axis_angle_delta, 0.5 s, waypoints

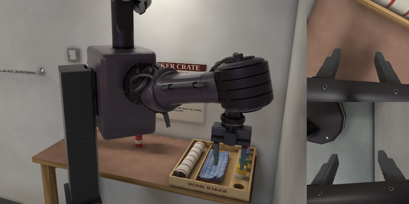R 302 -268 241, -1 0 -100, 75 -66 -1, 66. L 366 353 150, 24 -9 -97, -36 -93 0, 56. Base. Camera -194 -948 672, 33 90 -28, 94 -35 0

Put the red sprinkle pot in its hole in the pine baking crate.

left position: -13.8 9.4 -2.3; rotation: -0.11 -0.05 -0.99 1.7
base: 0.0 0.0 0.0
